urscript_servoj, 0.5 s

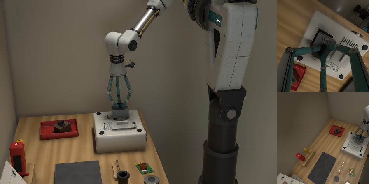R joints 8 98 -48 126 72 -56 -51, 307 -490 149, -4 0 -100, 1 100 0, 13, tips 0 -12 199, 12 7 200, -11 8 199. Torso joints 502. Base. Camera 479 1211 888, -14 -92 -37, -99 15 0
servoj([0.1480, 1.7022, -0.8399, 2.2062, 1.2562, -0.9744, -0.8940])
rq_move(235)
set_thumb([0.000, -0.012, 0.199])
set_index([0.012, 0.007, 0.200])
set_middle([-0.011, 0.008, 0.199])
set_torso([0.502])
set_base([0.000, 0.000, 0.0000])

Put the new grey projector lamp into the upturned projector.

servoj([0.1384, 1.7299, -0.8656, 2.2105, 1.2463, -0.9258, -0.8934])
rq_move(255)
set_thumb([0.000, 0.001, 0.194])
set_index([0.006, -0.002, 0.196])
set_middle([-0.005, -0.002, 0.195])
set_base([0.000, 0.000, 0.0001])
